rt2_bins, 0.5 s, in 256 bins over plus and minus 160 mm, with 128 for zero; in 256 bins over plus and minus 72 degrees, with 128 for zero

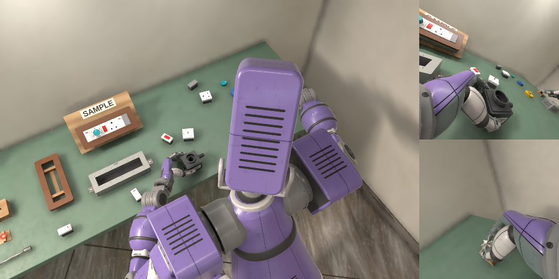R 593 -522 43, 73 31 -61, 40 -92 1, 13, tips 15 27 125, 15 66 126, 6 44 74, -10 40 66. L 439 16 35, 2 -89 -45, -100 -3 0, 60, tips 15 -8 124, 21 -84 126, 4 -83 126, -12 -83 122. Base. Camera -155 229 1210, 47 -24 -85, -49 -87 -2

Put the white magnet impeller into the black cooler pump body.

0 128 128 128 128 128 128 255 129 139 125 129 118 125 128 128 123 128 128 124 128 128 128 128 128 128 138 128 120 128 128 131 128 128 128 128 128 127 128 128 128 128
